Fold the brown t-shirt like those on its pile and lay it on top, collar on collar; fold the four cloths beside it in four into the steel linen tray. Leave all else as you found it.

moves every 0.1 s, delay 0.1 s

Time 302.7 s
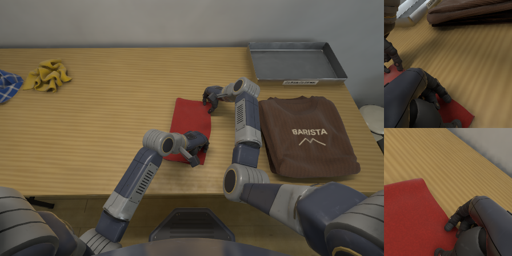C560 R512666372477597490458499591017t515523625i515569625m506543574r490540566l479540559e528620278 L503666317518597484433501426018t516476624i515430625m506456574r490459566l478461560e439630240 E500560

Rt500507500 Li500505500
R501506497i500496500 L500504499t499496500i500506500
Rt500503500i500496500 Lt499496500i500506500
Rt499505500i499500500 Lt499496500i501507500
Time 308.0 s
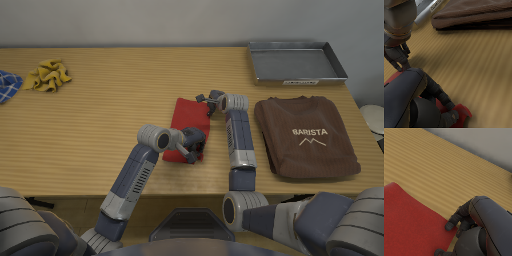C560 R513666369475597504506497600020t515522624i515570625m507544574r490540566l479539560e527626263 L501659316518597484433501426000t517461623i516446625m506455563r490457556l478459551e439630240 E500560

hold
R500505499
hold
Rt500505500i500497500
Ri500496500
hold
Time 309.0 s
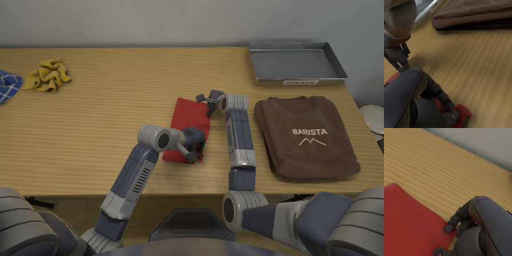C560 R513666369475597504506497600015t516525625i515565625m507544574r490540566l479539560e527625263 L501660317518597484433501426000t517461623i516446625m506455563r490457556l478459551e439630240 E500560

Ri500495500
Ri500495500
Ri501494500
Ri501494500
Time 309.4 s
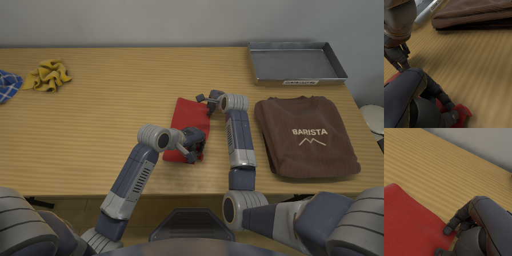C560 R513666369475597504506497600014t516523625i515560626m507544574r490540566l479539560e527625263 L501660317518597484433501426000t517461623i516446625m506455563r490457556l478459551e439630240 E500560

Ri501493500
Ri501493500
Ri501492499
Ri501492498
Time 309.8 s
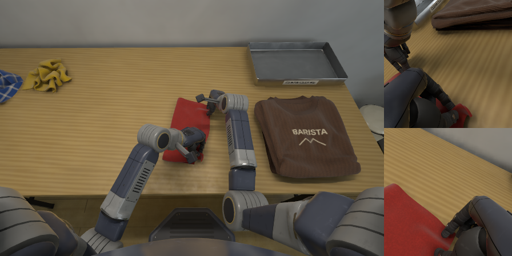C560 R513666369475597505506497600011t516523625i516554626m507544574r490540566l479539560e527625263 L501660316518597484433501426000t517461623i516446625m506455563r490457556l478459551e439630240 E500560

Rt500503500i501496499
Rt501518496i503484494m500500499r500500499l500500499
Rt503533489i506472485m500500497r500500497l501500497
Rt504541482i507465476
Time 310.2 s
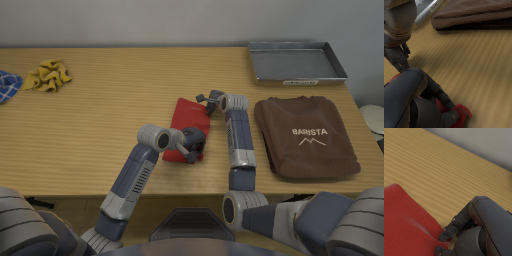C560 R513666369475597504506497600001t517528624i520545624m507544573r490540565l479539559e527626263 L501659317518597484433501426000t517461623i516446625m506455563r490457556l478459551e439630240 E500560

Rt503540482i505467476m500500497r500500497l501501497
Rm500500497r500500497l501500497
R501504499t505540482m500500497
R500500499m500500497r500500497l500500498
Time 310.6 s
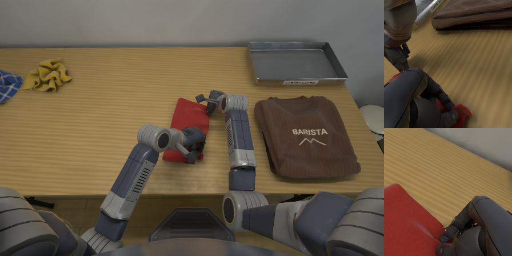C560 R513666369475597504506497600000t516530624i518545624m507544569r491540561l480539555e527626263 L501660317518597484433501426000t517461623i516446625m506455563r490457556l478459551e439630240 E500560

R499495499t505540481i508466476m500500497r500500497l500500498
R497491500t505540481m500500497
R496488500m500500497r499501498l500501498 Li508538477
R497487500m500500497
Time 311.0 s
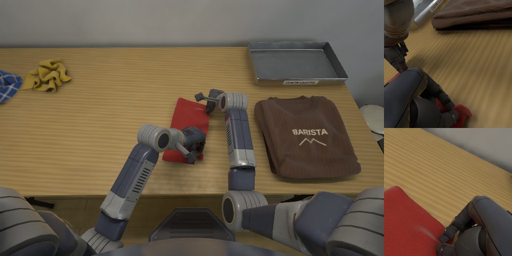C560 R512663368475597504506497600000t516530624i518546624m507544565r491540558l479540553e527625263 L501659316518597484433500426000t517461623i516446626m506455563r490457556l478459551e439630240 E500560

R497488500t505540481m500501498
R498492500r500501499l500501499
hold
Rr500501499l500501499
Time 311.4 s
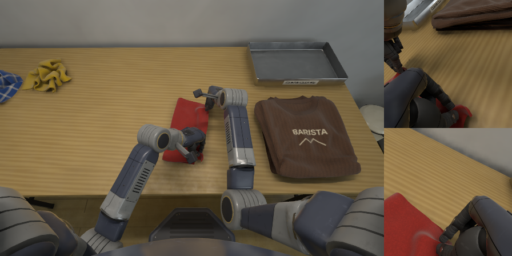C560 R511660369475597504506497600000t516531624i518546624m507545563r490541557l478541551e526625264 L501659316518597484433501426000t517462624i516446626m506455563r490457556l478459551e439630240 E500560

Rr500501499
R500499499r500502499 L500499499
R498496499 L498496499
R495493500 L495493500
R492489501 L492489501
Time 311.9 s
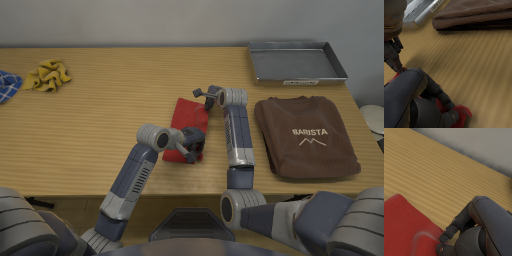C560 R510658369475597504506497600000t516531624i518546624m507545563r490543556l478542551e525625264 L500658316518597484433500426000t517462624i516446626m506455563r490457556l478459551e439630240 E500560

R489486501 L489486501
R486484501 L486484501
R483483502 L483484501
R482485502 L482485501
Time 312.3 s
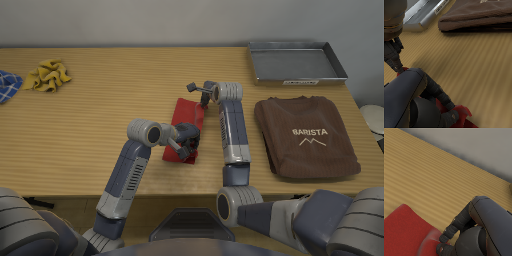C560 R504652370475597504506497600000t516531624i518546624m507545563r490543556l478542551e523623266 L494652317518597484433501426000t517462624i516446626m506455563r490457556l478459551e440630240 E500560

R481486502 L481487502
R480488502 L480488502
R479489503e487492505 L480489502
R480491502 L481491502
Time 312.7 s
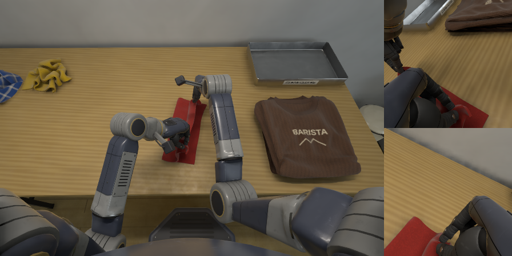C560 R495647371475597504506497600000t516531624i518546624m507545563r490543556l478542551e518620269 L486646319518597484433501426000t517462624i516446626m506455563r490457556l478459551e442630241 E500560

R482492502 L482493502
R486494502 L485495501
R490496501 L489496500
R494498500 L495498500
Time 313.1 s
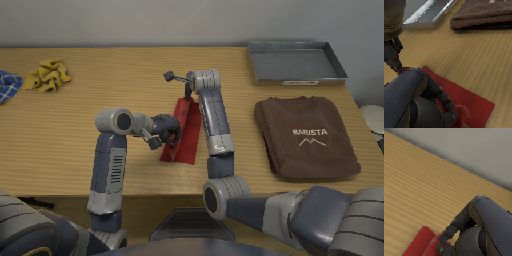C560 R489644372475597504506497600000t516531624i518546624m507545563r490543556l478542551e515618270 L479644320519597484433501426000t517462624i516446626m506455563r490457556l478459551e443630243 E500560

L499499499
R501499499
hold
hold
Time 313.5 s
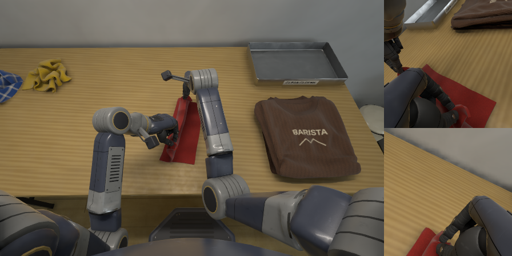C560 R488644372475597504506497600000t516531624i518546624m507545563r490543556l478542551e515618270 L478644320518597484433501426000t517462624i516446626m506455563r490457556l478459551e443630243 E500560

hold
hold
R501499500
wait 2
L500500499
hold
R500497499 L499497499
R498492499 L497492499
R494486500 L494486500
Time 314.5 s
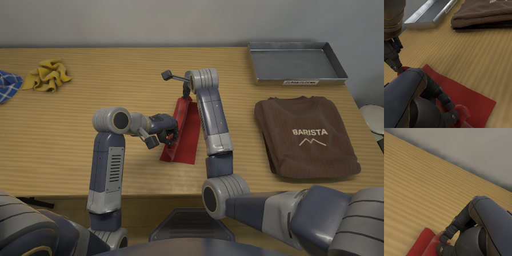C560 R488643372475597504506497600000t516531624i518546624m507545563r490543556l478542551e514618271 L478643320518597484433501426000t517462624i516446626m506455563r490457556l478459551e443630244 E500560

R490481501 L491481501
R487479502 L487480501
R484482502 L484482501
R480487502 L481487502
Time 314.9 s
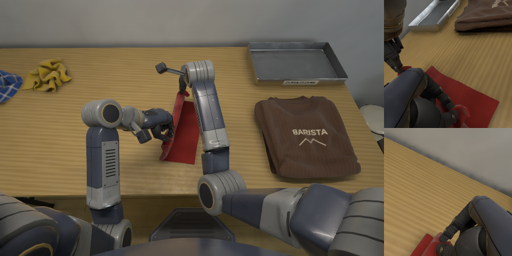C560 R484636373475597504506497600000t516531624i518546624m507545563r490543556l478542551e511614274 L473636321518597484433501426000t517462624i516446626m506455563r490457556l478459551e446630249 E500560

R477493502 L478494502
R475499503 L475499503
R473501503 L472501503e505498513
R473501503 L472502503
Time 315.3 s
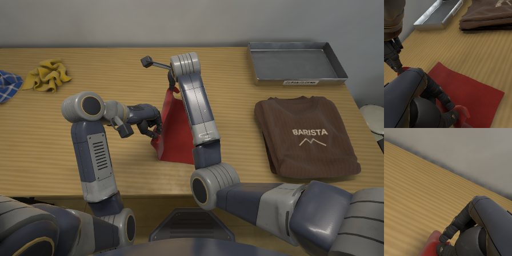C560 R473634375476597504506497600000t516531624i518546624m507545563r490543556l478542551e507610276 L463634322519597484433501426000t517462624i516446626m506455563r490457556l478459551e447630254 E500560

R474502503 L475502503
R477505503 L477505503
R479510503 L479511502
R481515502 L481516502
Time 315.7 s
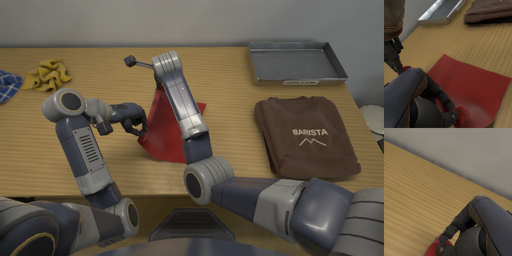C560 R462636376476597504506497600000t516531624i518546624m507545563r490543556l478542551e504606278 L452636324519597484433501426000t517462624i516446626m506455563r490457556l478459551e448629257 E500560

R484518501 L484518501
R488517501 L487517501500500501500
R492513501 L491514500
R496509500 L495509500
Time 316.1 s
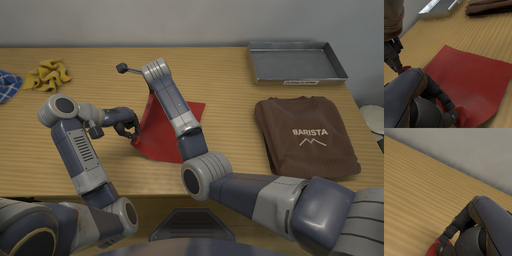C560 R455643377476597504506497600000t516531624i518546624m507545563r490543556l478542551e503605280 L445643325518597484433500426000t517462624i516446626m506455563r490457556l478459551e447629257 E500560

R499504499 L498504499
hold
hold
hold
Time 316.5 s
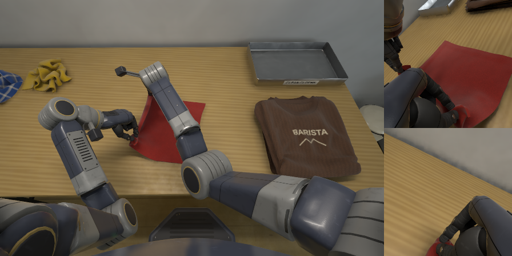C560 R454645378476597504506497600000t516531624i518546624m507545563r490543556l478542551e503605280 L444645325518597484433500426000t517462624i516446626m506455563r490457556l478459551e447629256 E500560

hold
hold
L502498499
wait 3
R504503499 L503504499
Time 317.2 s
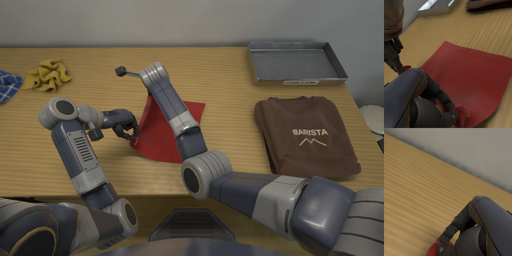C560 R454645378476597504506497600000t516531624i518546624m507545563r490543556l478542551e503605280 L444645325518597484433500426000t517462624i516446626m506455563r490457556l478459551e447629256 E500560

R508507499 L506508498
R514509498e503506495 L510509497
R517508498 L513508496
R521503496 L517503496
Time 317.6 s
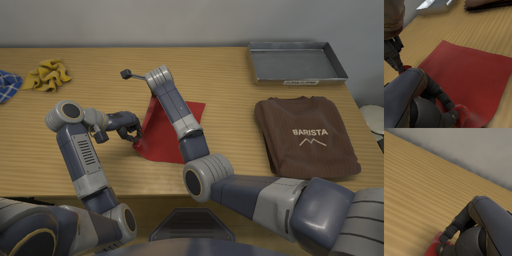C560 R459649377475597504506497600000t516531624i518546624m507545563r490543556l478542551e505608278 L448649325518597484433500426000t517462624i516446626m506455563r490457556l478459551e447630252 E500560

R524496496 L521496495
R525491495 L525491494
R526489494 L527490494
R527491494 L527492494
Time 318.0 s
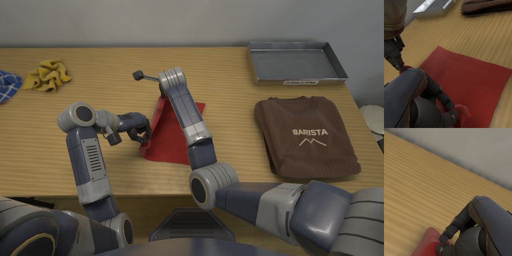C560 R469646375475597504506497600000t516531624i518546624m507545563r490543556l478542551e508612274 L458646323518597484433500426000t517462624i516446626m506455563r490457556l478459551e446630248 E500560

R527496494 L526496493
R527501495 L526501493
R527504495 L527504494
R526506495 L527507494
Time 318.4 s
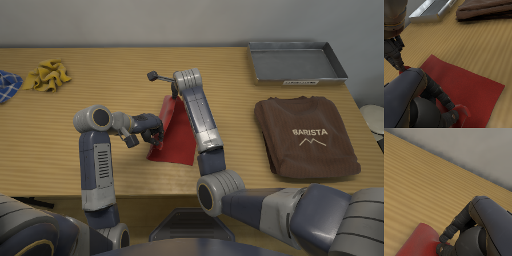C560 R481646373475597504506497600000t516531624i518546624m507545563r490543556l478542551e513617271 L469646321518597484433500426000t517462624i516446626m506455563r490457556l478459551e444630243 E500560

R526507494 L526508494
R525509494 L525510494
R524511495 L524511494
R523513495 L522514494
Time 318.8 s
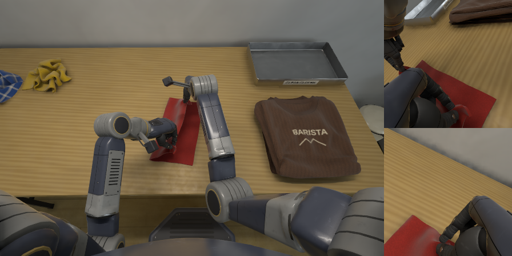C560 R491651371475597504506497600000t515531624i518546624m507545563r490543556l478542551e518621268 L480650318518597484433500426000t517462624i516446626m506455563r490457556l478459551e441630239 E500560

R522515496 L521516495
R521517496 L520518495
R519518496 L519518495
R516518496 L516518496
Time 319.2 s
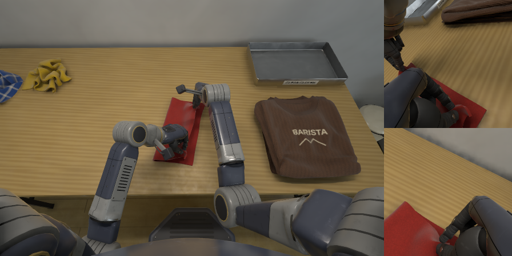C560 R500658369475597504506497600000t515531624i518546624m507545563r490543556l478542551e523624265 L488658317518597484433500426000t517462624i516446626m506455563r490457556l478459551e439630237 E500560

R513517496 L513518496
R510513497 L509515497
R506509499 L506510498
R503505499 L503505498
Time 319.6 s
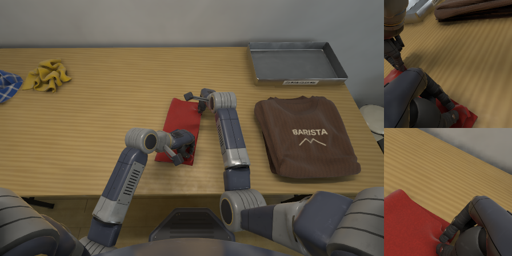C560 R504664369475597504506497600000t516531624i518546624m507545563r490543556l478542551e526625263 L493664316518597484433500426000t517462624i516446626m506455563r490457556l478459551e437630236 E500560

hold
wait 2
Rt504536484i507470480m500500501r500500501l500500501 Lt503469484i507534481m500500501r500500501l500500501
Rt502519493i502491494m500499505r500499502l501499503 Lt500487494i503514493m500502503r500501502l501501503
Rt500497499i498518501m500498508r500498505l501498507 L501500499t498510500i499489499m500500506r500501505l501502507
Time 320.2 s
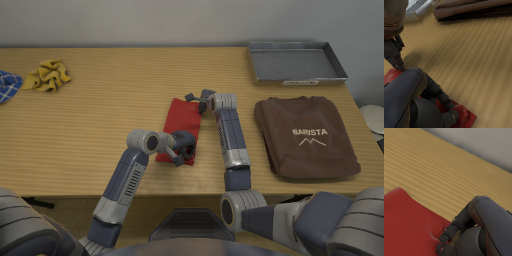C560 R504664368475597504506497600000t516531624i517547624m507545564r490543557l478541552e526625263 L493664316518597484433500426000t517462624i517446626m506455564r490457557l478459552e437630236 E500560

Rt500488501i498526502m500500506r500498508l500499505 Lt498519501i498480500m500501506r500502505l500502504
Rt499485501i497528500m500500506r500498507l500499503 Lt498522501i498478499
Rt499485501i498523500m500500502l500500502 Lt499514501i499486500m500500502r500500502l500500502
Rt499490500i499515499m500500502r500500502 Lm500500502r500500502
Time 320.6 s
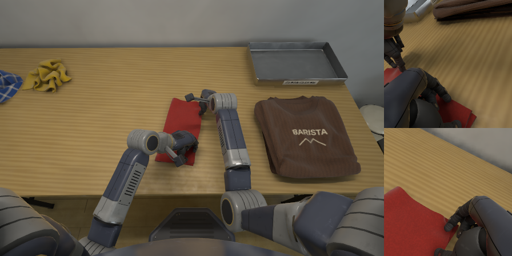C560 R505664369475597504506497600024t515520624i515575625m507544572r490540565l478540557e526625263 L493664316518597484433500426025t515481624i515425625m506456570r490459562l478461556e437630236 E500560

Ri500509499m500500502l500500502 Lt500502500i500501501m500500505r500500502
Ri500504500 Lr500500502l500500502
Rt501511499i501493500m500500501 Lr500500502
Rt502526495i502478498m500500497r500500498l501500498
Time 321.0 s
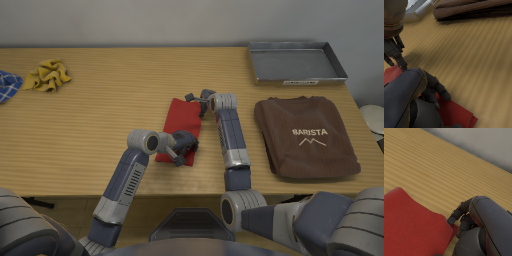C560 R504665369475597504506497600032t515516624i515582624m507544574r490540566l478540559e526625263 L493664316518597484433500426026t515482624i515425626m506456574r490459564l478461559e437630236 E500560

Rt503539489i504465492r500500497 Lt500499500r500501501l501500501
Rt503535487i504468490m500500497l501500497 Lr500501501
Rt502517494i502484495m500500497r500500497l501500498
Rt500506499i500495499m500500497r500500497l500500498
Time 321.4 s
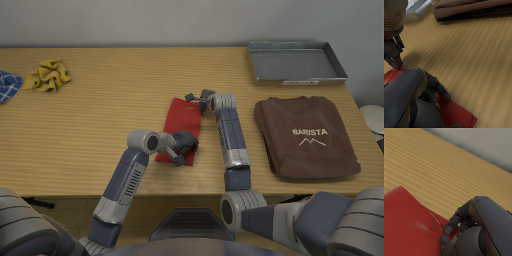C560 R504665368475597504506497600000t517542619i517558621m507544570r490540563l479540556e526625263 L493664316518597484433500426026t515481624i515425626m506456574r490460566l479461560e437630236 E500560

Rt499501501i499499501m500500497l500500498
Rt499499502i499501502m500500497r500500497l500500498
Rt499498502i499502501m500500497l500501498
Rt500497502i500502501m500500497r499501497l500501498
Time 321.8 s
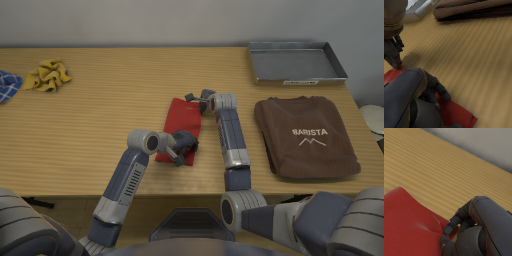C560 R504664369475597504506497600000t516542621i516560624m507544566r491540559l479540554e526625263 L493664316518597484433500426026t515481624i515425626m506456574r490460566l479461560e437630236 E500560

Rt500497502m500501498r499501499
Rt500497502i500502501m500500501l500500501
Rt499497501i499503501m500500503r500500502l500500502 L499500500
Rm500500504r500500503l500499503
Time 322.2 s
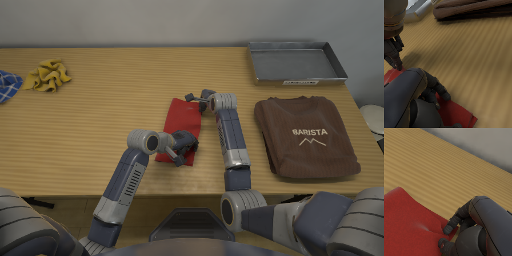C560 R504664369475597504506497600000t516539623i516563625m507544566r490541559l478541553e526625263 L493664316518597484433500426026t515481624i515425626m506456574r490460566l479461560e437630236 E500560

Rm499500504r500500503
Rt500498501r500500503l501499502
Rm500500503l501500502
R500499499r500500502 L500499499
R500493499m500500502l500500502 L500493499t500499501
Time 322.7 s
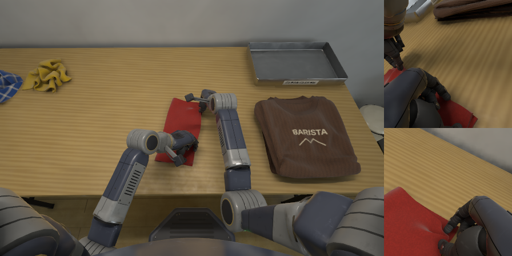C560 R504665369475597504506497600002t515537624i515565625m506544570r490541563l479540557e526625263 L493664316518597484433500426026t515481624i515425626m506456574r490460566l479461560e437630236 E500560

R500487499r500500501 L500487499
R500482499m500500501r500500501e494498502 L500482499
R500480499t500491500i500501500m500500502r500500502l500500501e493497503 L499481500500499500500
R501482496t500483500i500509500l500500501 L493483503500496499500
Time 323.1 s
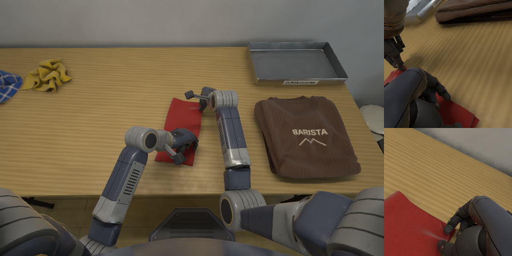C560 R504659368475597504506497600003t515536624i515565625m507543572r490541564l479539558e524624264 L493658316518597484433500426025t515480625i515425626m506456574r490460566l479461560e438630237 E500560

R502486493500499501500m500500502 L486486506499493499500
R502489489499499502500r500499501 L477489511499491499500
R503490485499499502500 L471490516499491498500
R503492482499499502500 L468492520499491498500
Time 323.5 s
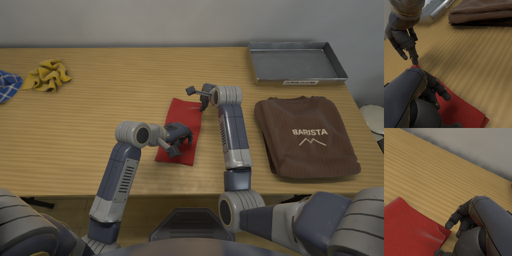C560 R505653365474596503505498600023t515520624i515574625m507543574r490540566l478539559e526625261 L485653320521597485442500419025t515480625i515425626m506456574r490460566l479461560e440630238 E500560

R503494480499499502500 L469494522499491499500
R502496479499499502500 L474496523499492499500
R500498478 L480498523499492499500
R497499477499499501500 L486499524500493499500
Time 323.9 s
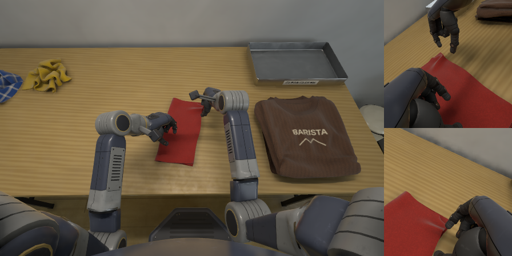C560 R506651357471596502504499600024t515520624i515574625m507543574r490540566l478539559e531628255 L473651330526596487452501412025t515480625i515425626m506456574r490460566l479461560e444630245 E500560

R493500475499499502500 L489500526500494499500
R491501474 L492501527500495500500
R490502475499499501500 L494502525500495500500
R491502480 L497502520500496500500
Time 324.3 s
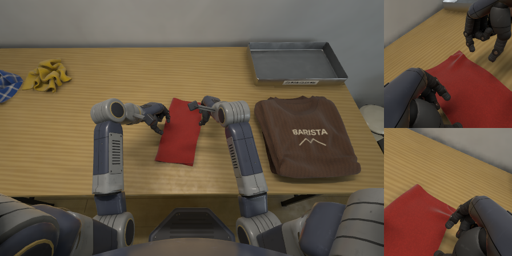C560 R503651346469595501503500600024t515520624i515574625m507543574r490540566l478539559e538630247 L469651342528595488460500408025t515480625i515425626m506456574r490460566l479461560e447630254 E500560

R493502485 L498501514500497500500e507498512
R496501492 L499500507
R499500497
hold
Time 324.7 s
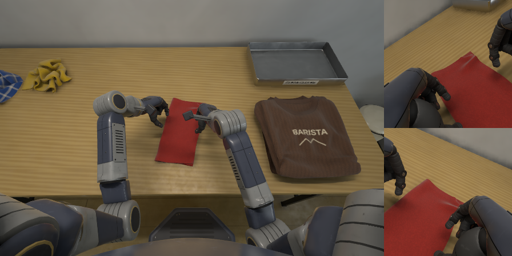C560 R500652341469595500502500600024t515520624i515574625m507543574r490540566l478539559e541630245 L468652347529595489464500407025t515480625i515425626m506456574r490460566l479461560e449629257 E500560

hold
R499503500 L503503499
R498506501 L505506499
R497510501501500500500 L507510499501499500500
R496513502 L508513499
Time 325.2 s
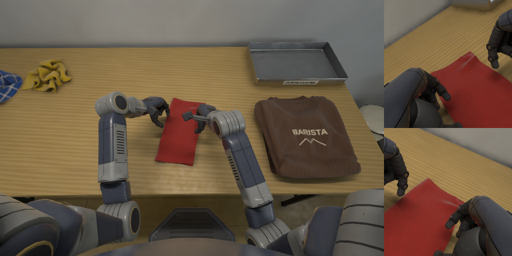C560 R499654341469595500502500600024t515520624i515574625m507543574r490540566l478539559e541630245 L469654347529595489464500407025t515480625i515425626m506456574r490460566l479461560e449629256 E500560

R496516501501499500500 L507516498
R497517501 L506517499501500499500
R499517500501500500500 L503517499
R500515500 L501516499
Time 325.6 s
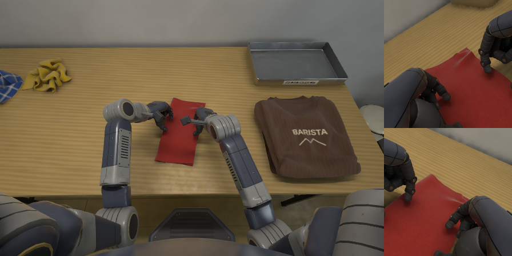C560 R498661342469595501501499600024t515520624i515574625m507543574r490540566l478539559e543630244 L472661347530595490464502407025t515480625i515425626m506456574r490460566l479461560e448630253 E500560

R500512499 L500512499
R500509499 L500508499
L500505499t500500499
hold
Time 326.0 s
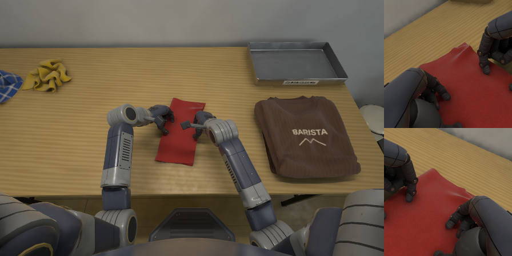C560 R498665343469595502502499600024t515520624i515574625m507543574r490540566l478539559e543630244 L472665348530595491464502407024t515480625i515426626m506456574r490460566l479461560e447630253 E500560

R500504499 Lt499501499
Ri500500501
R500503499t500502501i500499501 Lt499498500i500503500
Rt500504500i500496500 Lt499496501i500506500
Ri500494500
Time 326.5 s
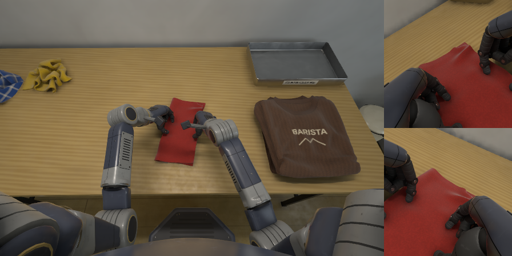C560 R498665343469595502502499600023t516520625i515573626m507543574r490540566l478539559e543630244 L472665348530595491464502407024t516481624i515427626m506456574r490460566l479461560e447630253 E500560

Rt500505500 Lt500495500i500506500
Ri500495500 Lt500494500i500506500
Rt499504500i500494500 Lt499493500i500507500
Rt499505500i500493500 Li500507500
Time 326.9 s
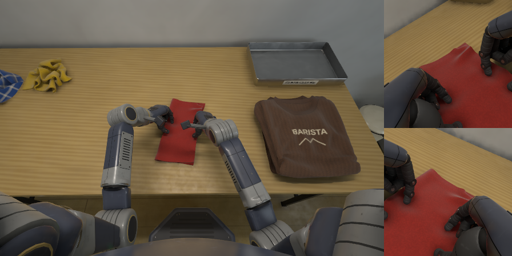C560 R498665343469595502502498600018t516523625i515569626m507543574r490540566l478539559e543630244 L472665348530595491464502407018t516478625i515433626m506456574r490460566l479461560e447630253 E500560

Rt499505500i500493500 Lt499493499i500508499
Rt499506500i500492500 Lt499492499i501508499
Rt499506499i501492499 Li501508499
Rt499506499i501491499
